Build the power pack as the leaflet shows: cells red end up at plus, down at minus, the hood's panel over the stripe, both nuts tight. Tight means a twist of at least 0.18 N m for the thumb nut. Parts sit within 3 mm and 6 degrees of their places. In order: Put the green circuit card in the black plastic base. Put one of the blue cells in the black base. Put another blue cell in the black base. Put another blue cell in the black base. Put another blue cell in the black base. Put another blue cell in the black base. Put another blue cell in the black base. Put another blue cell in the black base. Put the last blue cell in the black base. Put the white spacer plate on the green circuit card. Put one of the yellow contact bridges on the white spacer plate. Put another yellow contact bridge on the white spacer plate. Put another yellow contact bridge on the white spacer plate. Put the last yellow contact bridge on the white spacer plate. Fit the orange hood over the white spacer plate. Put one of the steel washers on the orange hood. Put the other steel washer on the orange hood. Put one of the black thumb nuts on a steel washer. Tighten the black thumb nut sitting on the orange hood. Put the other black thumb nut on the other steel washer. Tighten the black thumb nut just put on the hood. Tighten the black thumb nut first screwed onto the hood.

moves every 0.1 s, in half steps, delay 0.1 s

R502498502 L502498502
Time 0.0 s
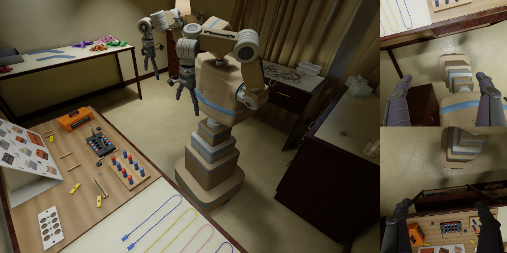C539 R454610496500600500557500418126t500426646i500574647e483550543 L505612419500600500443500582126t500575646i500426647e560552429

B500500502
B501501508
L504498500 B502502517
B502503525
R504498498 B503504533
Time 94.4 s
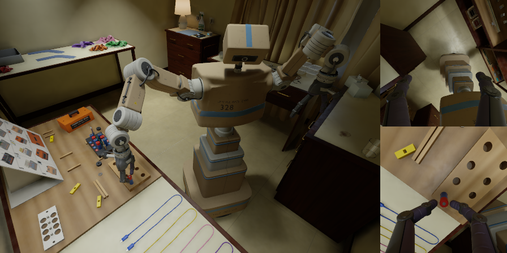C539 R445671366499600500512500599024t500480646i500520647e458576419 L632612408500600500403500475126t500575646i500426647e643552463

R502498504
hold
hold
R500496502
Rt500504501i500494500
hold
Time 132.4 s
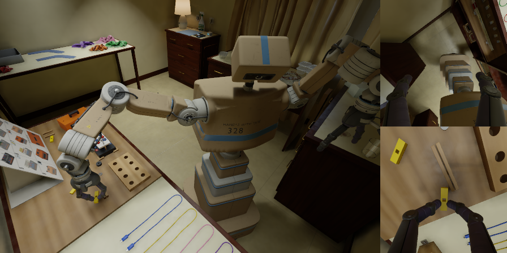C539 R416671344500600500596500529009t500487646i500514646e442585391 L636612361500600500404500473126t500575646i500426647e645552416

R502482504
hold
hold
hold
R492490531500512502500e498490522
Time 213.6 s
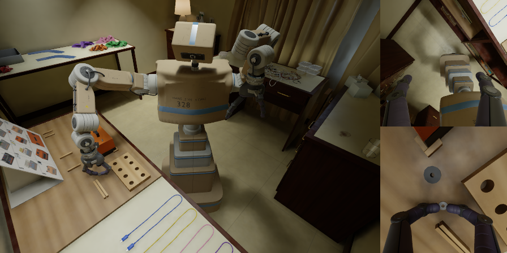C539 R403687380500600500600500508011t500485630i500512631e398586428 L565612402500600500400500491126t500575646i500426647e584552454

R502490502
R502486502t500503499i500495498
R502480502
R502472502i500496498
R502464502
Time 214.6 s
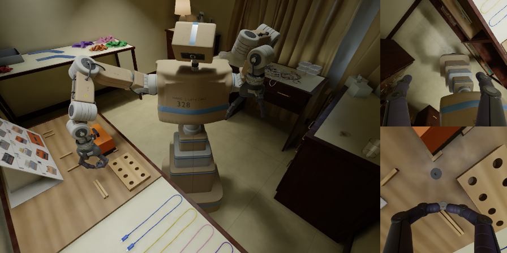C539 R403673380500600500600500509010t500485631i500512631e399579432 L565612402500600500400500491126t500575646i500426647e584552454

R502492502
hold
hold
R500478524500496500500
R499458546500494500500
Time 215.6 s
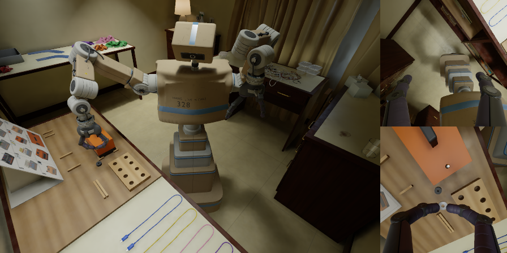C539 R401657401500600499598500520011t500485630i500512631e391571454 L565612402500600500400500491126t500575646i500426647e584552454

R496464578502490502500
R497482564504492500500e496488550
R499498544504496500500e502490530
R500504524
R501506510
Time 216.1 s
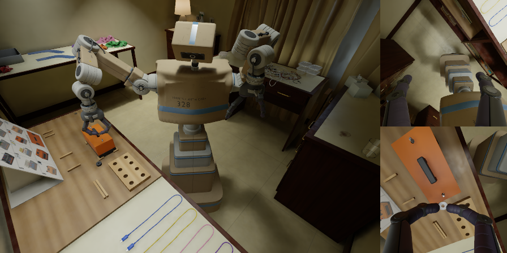C539 R400654414500600499597500525011t500485630i500512631e389570467 L565612402500600500400500491126t500575646i500426647e584552454

hold
R502500502
R502498502
hold
hold
R502518504
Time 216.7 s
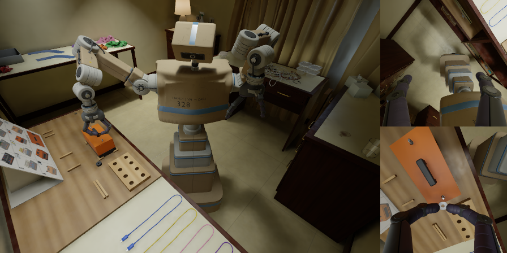C539 R400655414500600500597500525011t500485630i500512631e389570467 L565612402500600500400500491126t500575646i500426647e584552454

R502538506
R502534506
R502518502
R502506500
R502502500
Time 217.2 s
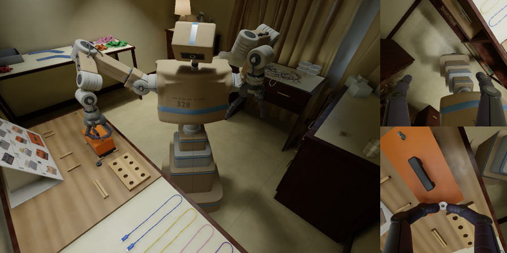C539 R400662415500600500597500525011t500485630i500512631e386574465 L565612402500600500400500491126t500575646i500426647e584552454

R502500500
R502502500
R502504502
R502504502
R502502502
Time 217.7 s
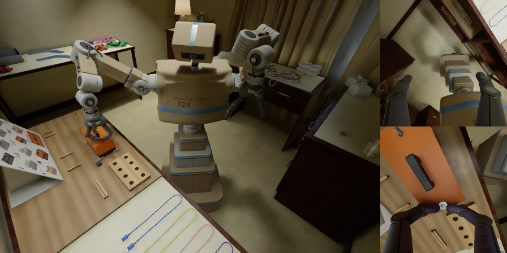C539 R400663414500600500597500525011t500485630i500512631e386575464 L565612402500600500400500491126t500575646i500426647e584552454

hold
hold
hold
R502502502
R502508504
hold
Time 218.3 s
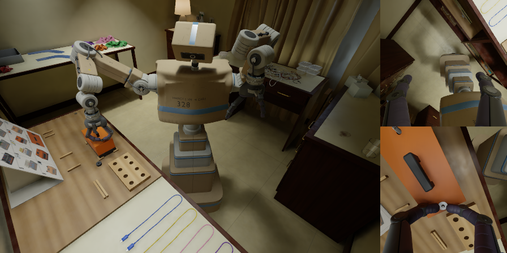C539 R400665414500600500597500525011t500485630i500512631e385575464 L565612402500600500400500491126t500575646i500426647e584552454

hold
hold
Rt500501500i500498499
Rt500501500i500499500
Rt500498500i500502500
Rt500495500i500505500
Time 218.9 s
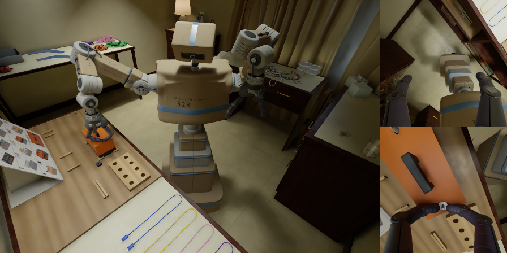C539 R400665415500600500597500525011t500485630i500512631e385576464 L565612402500600500400500491126t500575646i500426647e584552454

Rt500492500i500509500
Rt500495500
hold
hold
hold
hold
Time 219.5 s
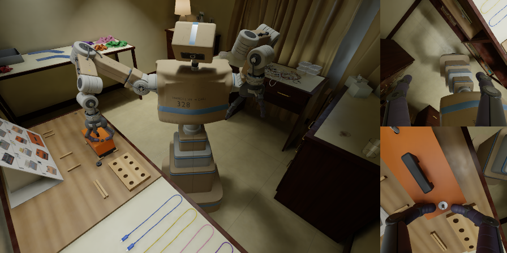C539 R400665415500600500597500525026t500478630i500521631e385576464 L565612402500600500400500491126t500575646i500426647e584552454

R502486502
R502468502
R493446514
R476432530
R456440549500498500500e521466564
R439464568e517476571
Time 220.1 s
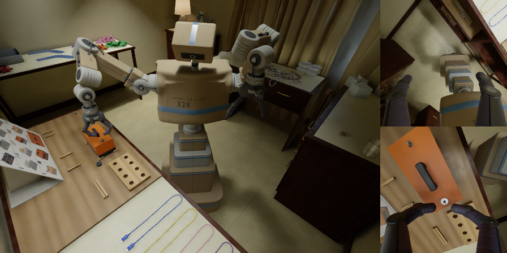C539 R395653420500600499597500526026t500478630i500521631e388570474 L565612402500600500400500491126t500575646i500426647e584552454

R430486577e507496571
R428496579
R428502579
R430508579
R428516581
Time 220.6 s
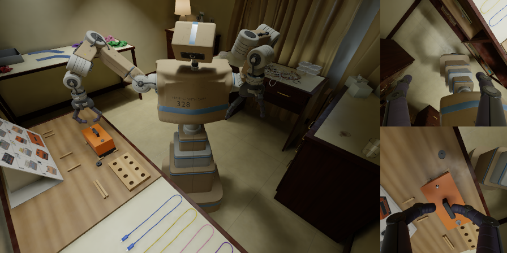C539 R376652440501600499597499526026t500478630i500521631e390571493 L565612402500600500400500491126t500575646i500426647e584552454

R428524579
R428528579
R428528577
R428528577
R430528577
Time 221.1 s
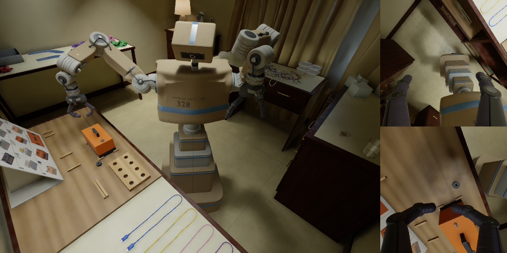C539 R356660460501600499597499526026t500478630i500521631e390575501 L565612402500600500400500491126t500575646i500426647e584552454

R430526577
R428526577
R428528577
R428530579
R428528577
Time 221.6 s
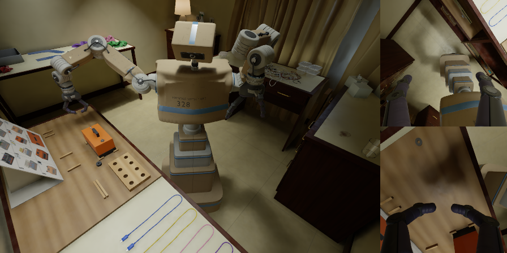C539 R339667478501600499597499526026t500478630i500521631e386580501 L565612402500600500400500491126t500575646i500426647e584552454

R428528577
R430528575
R433530571
R446530556
R465528536
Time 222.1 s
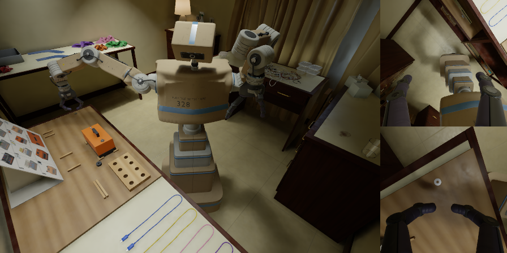C539 R319677498501600499597499526026t500478630i500521631e377594492 L565612402500600500400500491126t500575646i500426647e584552453

R483520519
R493510510
hold
hold
hold
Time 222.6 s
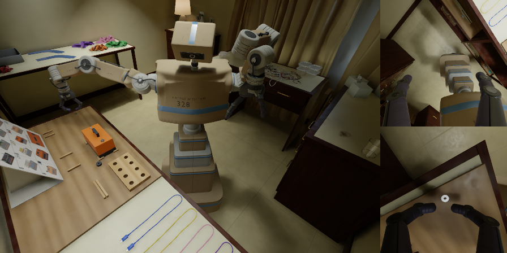C539 R317680500500600500597500526026t500478630i500521631e375598491 L565612402500600500400500491126t500575646i500426647e584552454

R504504506
R505514508
R506524506
R504528502
R502522500
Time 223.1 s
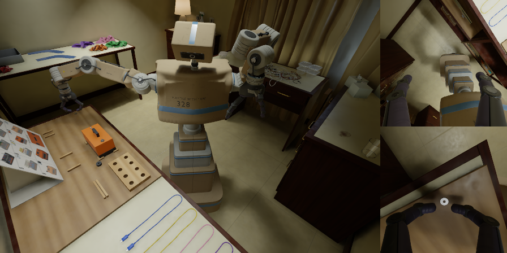C539 R317684501500600500597500526026t500478630i500521631e375600493 L565612402500600500400500491126t500575646i500426647e584552453

R502514502
R504506502
hold
hold
hold
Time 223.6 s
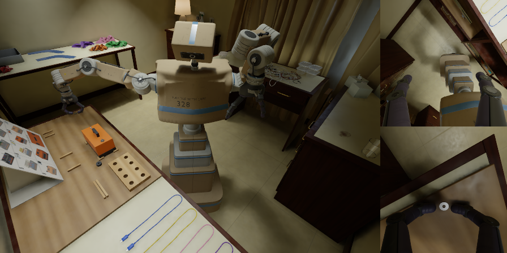C539 R317687501500600500597500526026t500478630i500521630e375602493 L565612402500600500400500491126t500575646i500426647e584552453

Rt500506500i500495500
hold
hold
Rt500503500i500495500
Ri500495500
Rt500502500
